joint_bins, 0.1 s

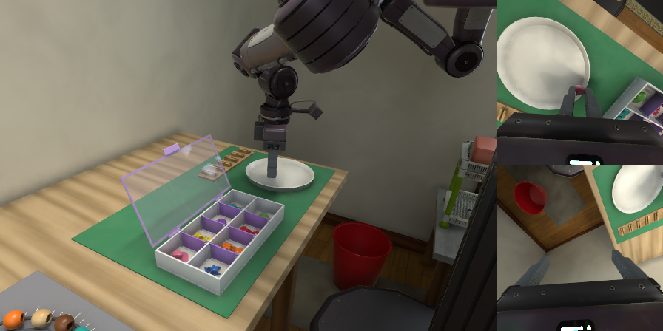R joints 0 13 -34 133 2 -114 49, 377 -73 1066, 26 -4 -97, 25 97 2, 110. L joints 19 47 -49 100 -75 -45 154, 348 230 837, 0 0 -100, -56 83 0, 17. Torso joints 871. Camera -18 818 1169, 54 -73 -42, -79 -61 3

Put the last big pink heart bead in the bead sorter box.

128 128 128 128 128 128 128 255 123 141 131 131 136 136 112 0 128
